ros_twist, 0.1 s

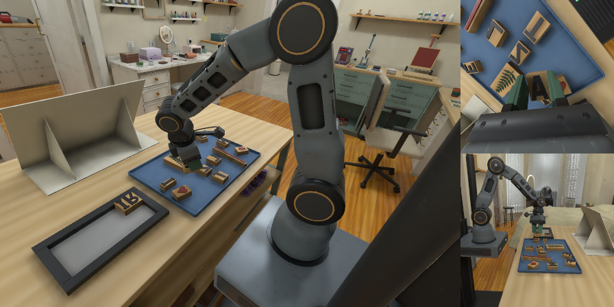R 416 6 947, -2 -36 -93, -82 54 -19, 35. Base. Camera 29 413 1351, 45 -71 -55, -81 -58 8

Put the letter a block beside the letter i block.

twist: {linear: {x: 0.084, y: 0.290, z: 0.000}, angular: {x: 0.19, y: 0.14, z: -1.17}}
gripper: {position: 0.000}
cmd_vel: {linear: {x: 0.000, y: 0.000}, angular: {z: 0.00}}
